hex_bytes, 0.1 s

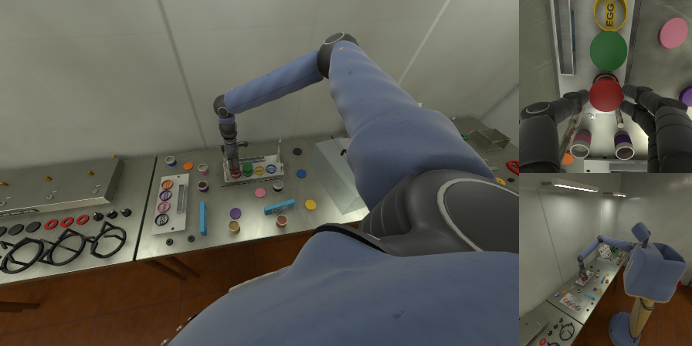R -139 785 660, 0 100 -1, 17 -1 -99, 50, tips 0 -37 176, 15 35 178, -15 35 178. Base. Head -30 52. Camera 890, 0 79 61, 100 0 0

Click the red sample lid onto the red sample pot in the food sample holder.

8047FF83A800800800C69800800800800800800800800800800800800800800
